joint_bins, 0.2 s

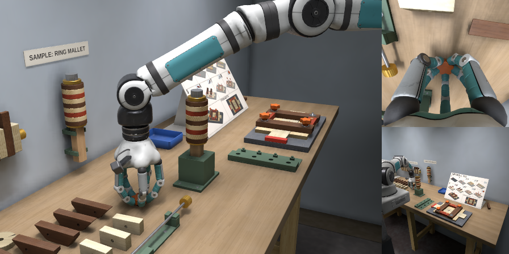R joints -36 79 40 0 61 81, 651 430 861, 0 0 -100, 71 -70 0, 22, tips 0 -19 147, 18 -6 147, 11 16 147, -11 16 147, -18 -6 147. Torso joints 777. Base. Camera 182 1109 1309, 42 -85 -32, -90 -44 -1

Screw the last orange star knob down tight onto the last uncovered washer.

128 121 139 128 125 125 10 128 132 124 122 130 123 124 123 123 131 123 123 134 130 123 128 128 128 128
